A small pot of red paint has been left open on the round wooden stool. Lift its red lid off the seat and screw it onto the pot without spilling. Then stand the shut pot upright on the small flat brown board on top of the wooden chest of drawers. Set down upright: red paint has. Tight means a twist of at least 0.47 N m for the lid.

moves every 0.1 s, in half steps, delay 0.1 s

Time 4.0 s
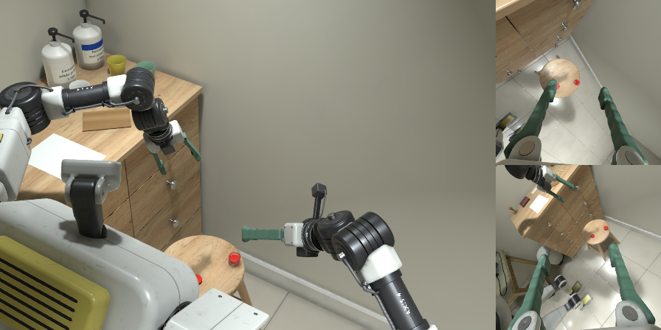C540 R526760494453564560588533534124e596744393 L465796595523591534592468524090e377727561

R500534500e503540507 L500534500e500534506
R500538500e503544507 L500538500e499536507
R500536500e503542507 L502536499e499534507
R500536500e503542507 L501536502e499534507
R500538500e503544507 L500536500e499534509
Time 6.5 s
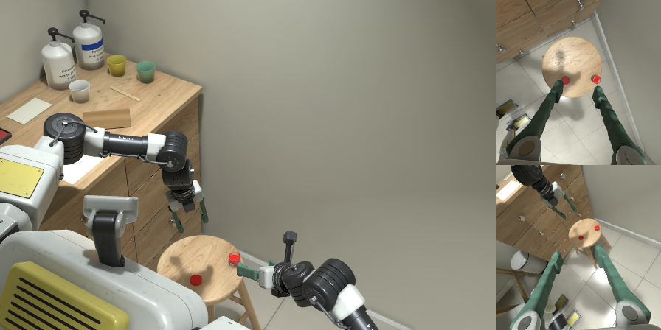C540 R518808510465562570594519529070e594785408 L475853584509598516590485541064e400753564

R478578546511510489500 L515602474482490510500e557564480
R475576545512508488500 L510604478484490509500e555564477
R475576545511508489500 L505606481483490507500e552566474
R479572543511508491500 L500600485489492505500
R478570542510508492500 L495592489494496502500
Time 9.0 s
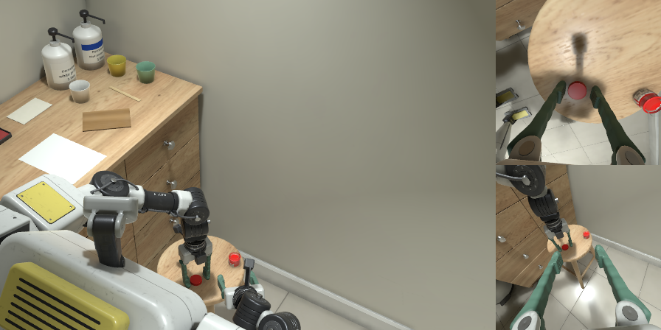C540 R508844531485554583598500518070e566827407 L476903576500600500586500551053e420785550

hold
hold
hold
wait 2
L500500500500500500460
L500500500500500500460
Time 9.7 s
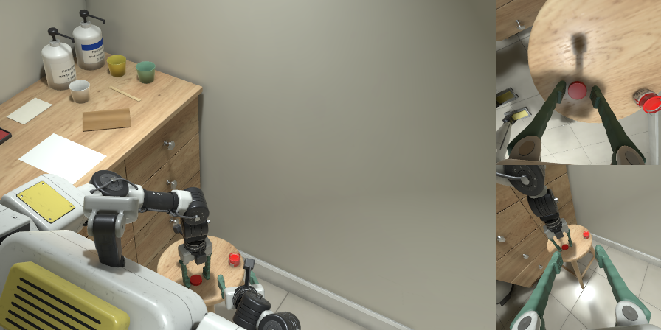C540 R508844531485554583598500518070e566827407 L476903576500600500586500551053e420785550

L500500500500500500460
hold
L500500500500500500460
L500500500500500500490
L500500500500500500490
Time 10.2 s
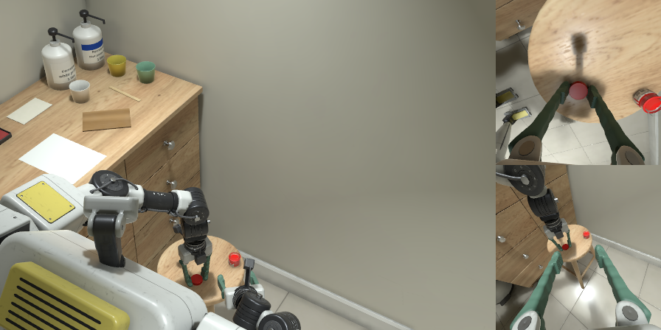C540 R508844531485554583598500518070e566827407 L476903576500600500586500551038e420785550

L500500500500500500490
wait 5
Le505488502
hold
Le510480502
L500500500
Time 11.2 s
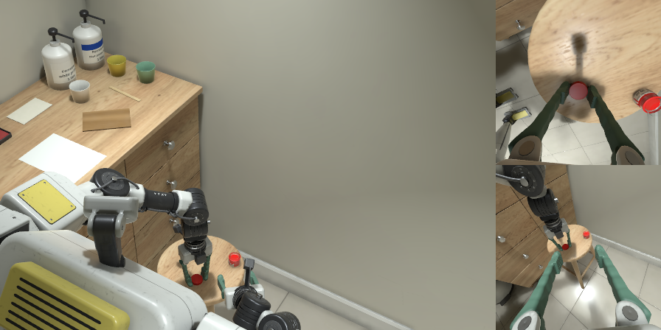C540 R508844531485554583598500518070e566827407 L476903576500600500586500551038e421782551

Le510480502
L500488500
L501468502
L501448502500496500500
L507434501501494497500
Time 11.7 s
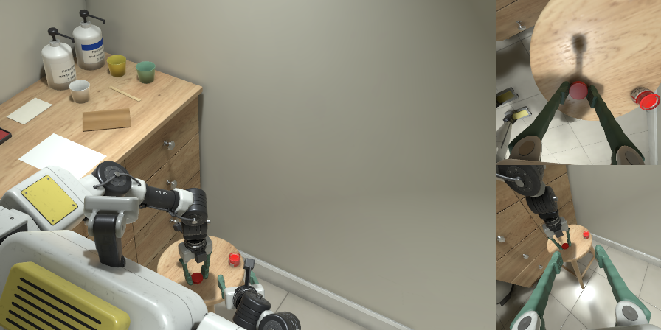C540 R508844531485554583598500518070e566827407 L476899576500600500586499551038e420775553

L528434505503490497500e499454509
L553442512504484494500
L572460516504480494500
L575482518505480491500
L571496518506482493500
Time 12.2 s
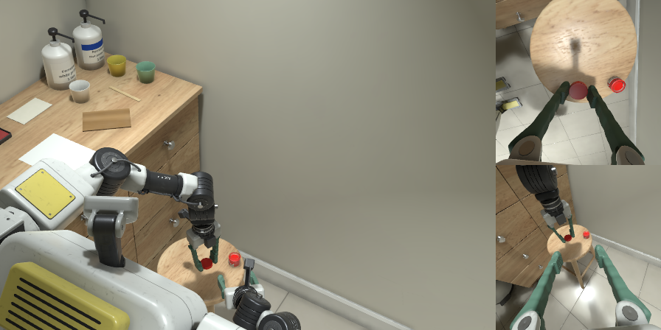C540 R508844531485554583598500518070e566827407 L488884579505600504578494562038e427770551

L563500517506486493500
L552500511505490496500
L541500511503492497500
L525500507
L510500502
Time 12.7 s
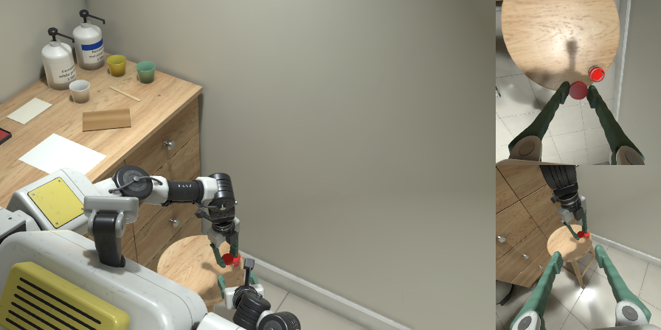C540 R508844531485554583598500518070e566827407 L502884582508599507571489570038e440775540

L501500502502500499500
hold
hold
hold
L500500500
hold
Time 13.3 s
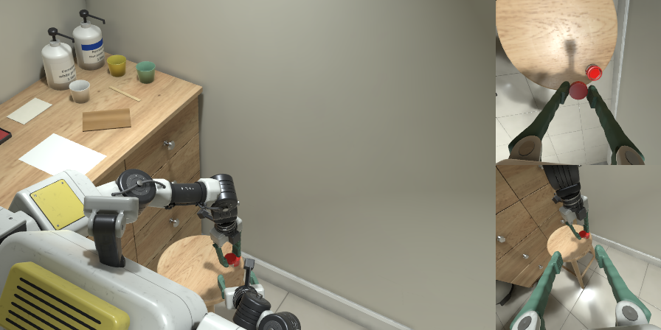C540 R508844531485554583598500518070e566827407 L503884582509599508570488570038e440774540

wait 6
Le498486505
hold
Le500478504
L502500499
Le501478502
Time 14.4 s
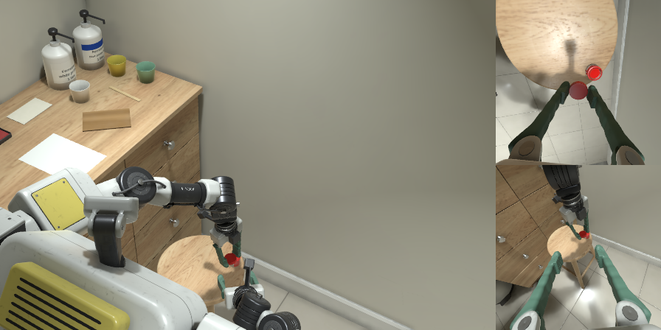C540 R508844531485554583598500518070e566827407 L503884582509599508571488570038e440771541

hold
Le501482502
hold
hold
hold
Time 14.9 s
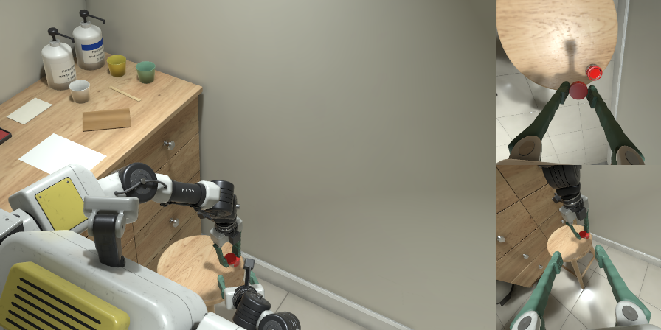C540 R508844531485554583598500518070e566827407 L503884582509599508570488570038e441767541

L500498500
R500508500
R500518500e500518500 L501498502e494494516
R500528500e504532505 Le489496524
R500532500e505536507 L498500501e488498529
R500526500e502534506 L500496500e489496524
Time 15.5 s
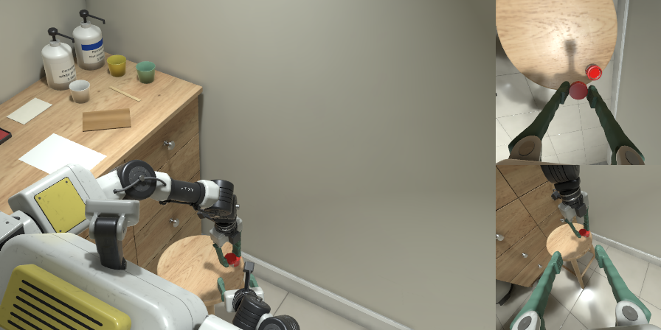C540 R508849531485554583598500518070e567832407 L503884582509599508570488570038e439767546

R500522500e502528504 L499500498e493500518
R500514500e502520504 L500502500e496502510
hold
hold
R501500502 L496498500
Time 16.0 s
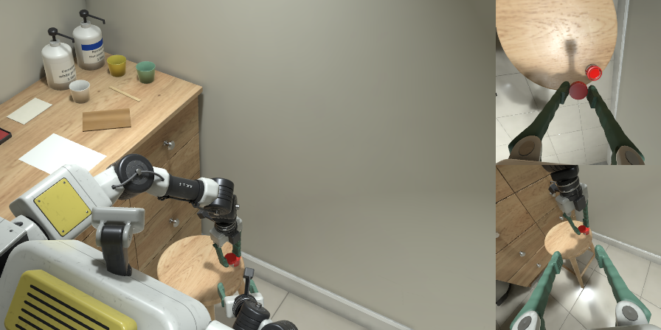C540 R508852531485554583598500518070e567837408 L503884583509599508570488570038e438767548

R501516517 L476496504e474496520
R502532536502500499500 L455490512502500499500e445494538
R500546552503502501500 L434486519e425488549
R502554562503502501500 L424480521502500499500
R503560570504502500500 L422480520
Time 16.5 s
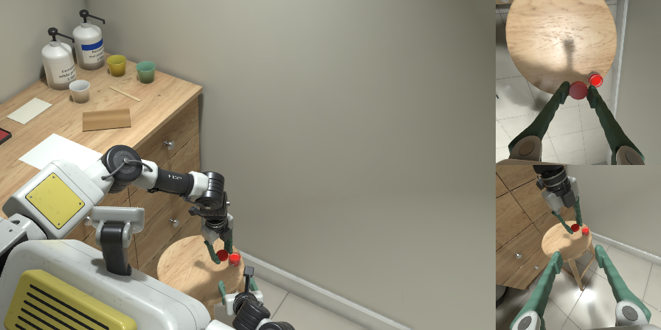C540 R508860540485553583598501518070e561841412 L492881585509599510570486570038e423763558

R506562576506502500500 L425480518501498502500
R504564576506504500500 L432484518501498502500
R504564576506504500500 L440484517503500501500
R500562578504502500500 L451488512
R501558580505502502500 L463492511
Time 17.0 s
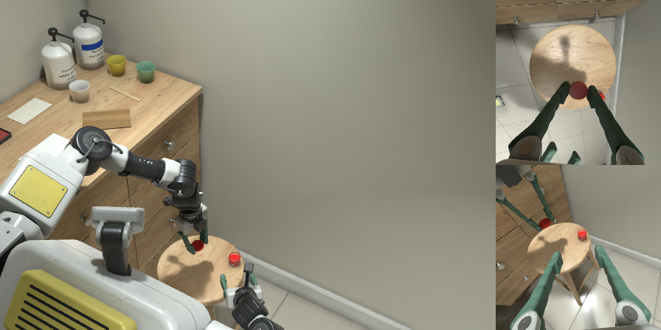C540 R509877560487549586599500516070e551845424 L474876590509599512570485570038e406757564

R498554577505502502500 L481496506
R495546571504504500500 L492500501
R494538563
R495530556502502499500
R498524546
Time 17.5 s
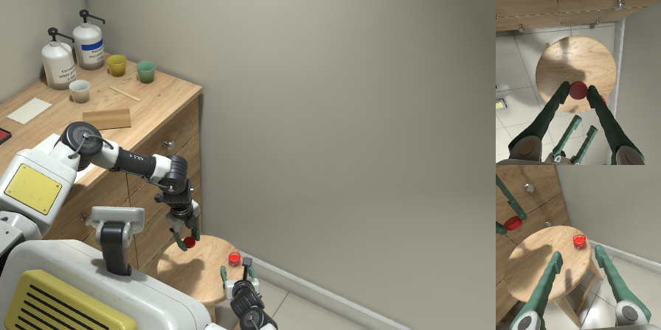C540 R508890579488546588599500514070e540844439 L470875591509599512570485570038e404757565

R495518535502502499500
R497510519
hold
hold
hold
